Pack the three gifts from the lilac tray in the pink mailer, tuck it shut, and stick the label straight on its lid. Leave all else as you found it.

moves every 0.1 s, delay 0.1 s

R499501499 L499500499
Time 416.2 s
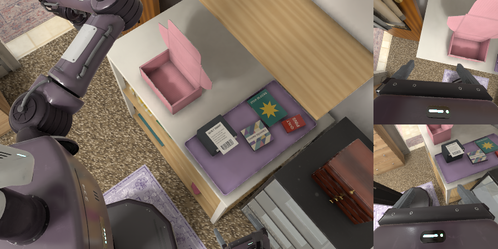C568 R535773280466565568592509538110e511699182 L423746445526590534570507429110e459650386

R499500499 L499501499
L499503499
Re500501498 L499504499e501503499
Re500503497 L499506499e501505499
Re501504497 L499508499e501506499
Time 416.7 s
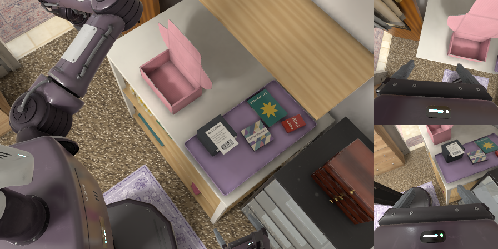C568 R535773280466565568592509538110e511699182 L423747445525590534570507429110e459651386

Re501505497 L499509499e501507499
Re500506496 L499511499e501510499
Re500507496 L499513500e501511499
Re501508495 L500514500e501512499
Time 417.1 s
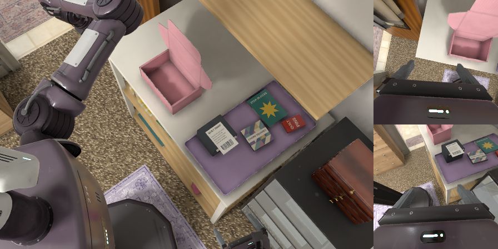C568 R535773280466565567592509538110e511702180 L423751445525590534570507429110e459655386

Re501509495 L499515499e501514499
Re500510495 L499517499e501516499
Re500511496 L499518499e501517499
R500500499e501511496 L499519499e501517499
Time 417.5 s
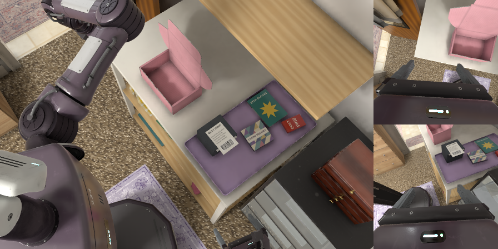C568 R535773280466566567592509538110e512706178 L423757445525590534570507429110e459662386

Re501512496 L499520499e501518499
Re501512496 L499521499e501519499
Re501512496 L499522499e501519499
Re501513496 L500523499e501520499
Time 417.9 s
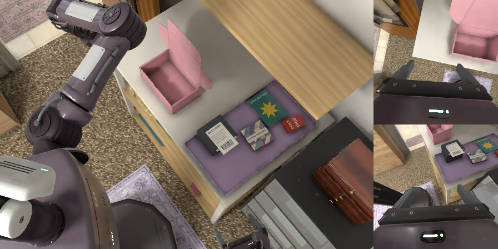C568 R535773280466565568592509538110e512712177 L423766445525590534570507429110e459670386

Re501514497 L500523499e501520499
Re501513497 L499522499e501520499
Re501513497 L499523499e501520500
Re501513498 L499523500e500520500
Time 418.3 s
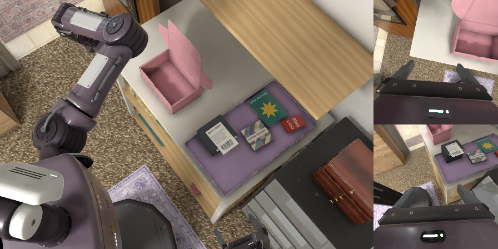C568 R535773280466566568592509538110e512718175 L423776445525590534570507429110e459680386

R499500500e502512499 L499522500e501519500
Re502512499 L499519499e501518499
Re502513499 L499519499e501518499
Re502513499 L500521499e501519499
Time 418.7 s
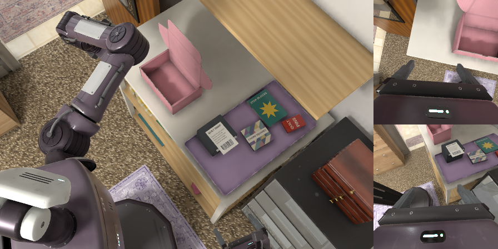C568 R535773280466566567592509538110e512724174 L423786445525590534570507429110e459689386

Re502513499 L500521499e501519499
Re502514500 L499520499e501519499
R499501499e502513500 L499518499e502518499
Re502511500 L499517500e501517499
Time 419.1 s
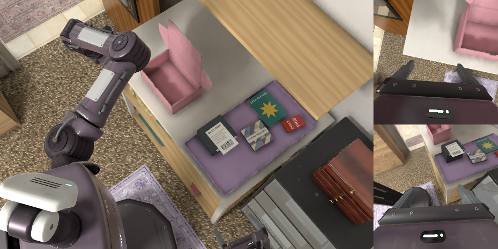C568 R535773280466566568592509538110e513731174 L423794445526590534570507429110e459698386

Re502512501 L499516500e501516498
Re502511501 L499515499e501515498
Re502508501 L500513499e502512499
Re502506501 L500511499e501510499
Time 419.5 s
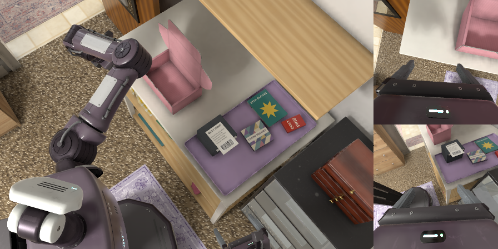C568 R535773280466565568592509538110e514736174 L423801445525590534570507429110e459706386

L499510499e501508499
R499502499 L499509499e501507499
L499507500e501504499
L499505500e501502499
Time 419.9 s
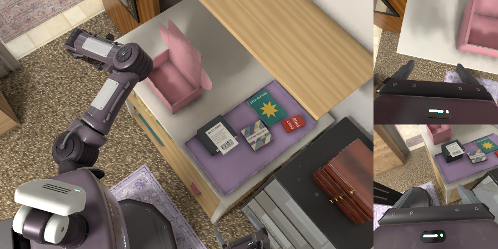C568 R535773280466565567592509538110e514739174 L423805445525590534570507429110e459710386

L499503499
hold
hold
hold
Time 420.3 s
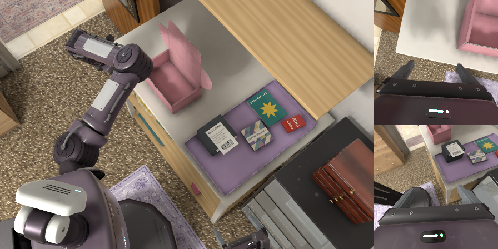C568 R535773280466565567592509538110e514739174 L423807445525590534570507429110e459711386

B501500503
B503501510
B507502521
B511503533
B515503544
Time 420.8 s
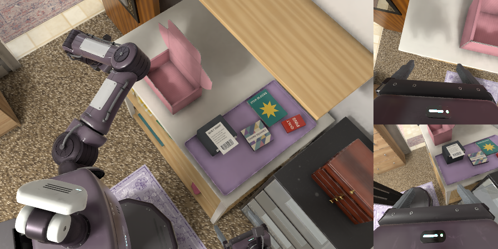C568 R535773284464565567591509541110e518739178 L418806446524590535573507432110e456711388

B518504552
B520505560
B522506567
L499501500 B524507572
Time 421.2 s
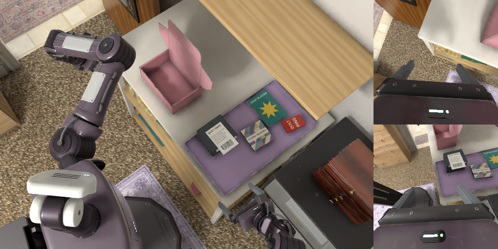C568 R538773306454565560584509554110e537739198 L397807447519590538582507444110e443711396

B525507575
B526507577
B526507577
B525507575
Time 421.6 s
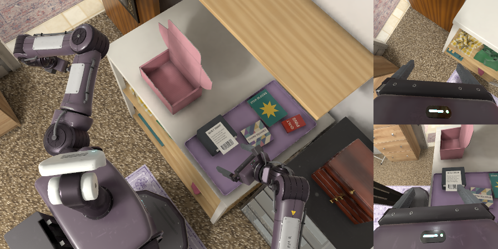C568 R534773338441565548569509572110e558739233 L365807444509590542593507464110e422711404

B524507572
B522506567
R500501499 B520505560
B517505552
